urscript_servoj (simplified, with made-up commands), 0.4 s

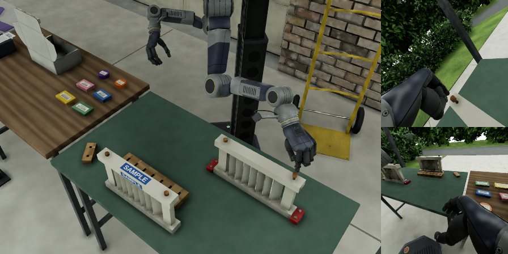R joints 22 -2 -23 103 52 -97 -26, 304 -21 129, -50 41 -76, 64 77 -1, 56, tips 15 11 124, 21 82 126, 4 82 125, -12 83 122, -28 85 109. L joints 89 39 35 77 -1 -53 -23, -103 791 218, -10 36 -93, 25 -89 -37, 0, tips 21 -44 80, 18 -48 125, 6 -44 75, -10 -40 66, -22 -38 60. Torso joints 657. Base. Camera 279 1496 1109, -5 -72 -69, -100 8 -2
right: servoj([0.3889, -0.0303, -0.4085, 1.8010, 0.9088, -1.6891, -0.4514])
right: rq_move(106)
right: set_thumb([0.015, 0.011, 0.124])
right: set_index([0.021, 0.082, 0.126])
right: set_middle([0.004, 0.082, 0.125])
right: set_ring([-0.012, 0.083, 0.122])
right: set_little([-0.028, 0.085, 0.109])
left: servoj([1.5529, 0.6785, 0.6045, 1.3387, -0.0235, -0.9281, -0.4016])
left: rq_move(255)
left: set_thumb([0.021, -0.044, 0.080])
left: set_index([0.018, -0.048, 0.125])
left: set_middle([0.006, -0.044, 0.075])
left: set_ring([-0.010, -0.040, 0.066])
left: set_little([-0.022, -0.038, 0.060])
set_torso([0.657])
set_base([0.000, 0.000, 0.0000])

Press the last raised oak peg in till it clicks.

right: set_index([0.021, 0.083, 0.126])
right: set_ring([-0.012, 0.084, 0.122])
left: servoj([1.5499, 0.6556, 0.6086, 1.3205, -0.0092, -0.8904, -0.4068])
left: set_index([0.017, -0.047, 0.124])
left: set_little([-0.023, -0.039, 0.060])
set_base([0.000, 0.000, 0.0002])
